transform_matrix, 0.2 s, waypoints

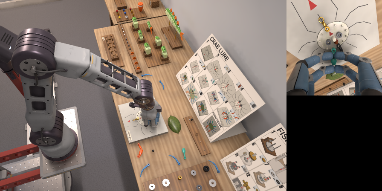R 781 -58 33, 23 3 -97, 50 85 14, 1, tips 18 -9 130, 18 8 131, -18 6 130, -18 -6 130. Camera 577 -514 929, 18 55 -82, 95 -30 1
matrix: -0.835 0.501 0.229 0.781 0.520 0.854 0.027 -0.058 -0.181 0.142 -0.973 0.033; gripper: 0.001; thumb: 0.018 -0.009 0.130; index: 0.018 0.008 0.131; middle: -0.018 0.006 0.130; ring: -0.018 -0.006 0.130

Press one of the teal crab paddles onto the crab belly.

matrix: -0.841 0.495 0.218 0.780 0.512 0.859 0.024 -0.058 -0.175 0.132 -0.976 0.031; gripper: 0.000; thumb: 0.018 -0.006 0.128; index: 0.018 0.003 0.129; middle: -0.018 0.003 0.128; ring: -0.018 -0.003 0.128
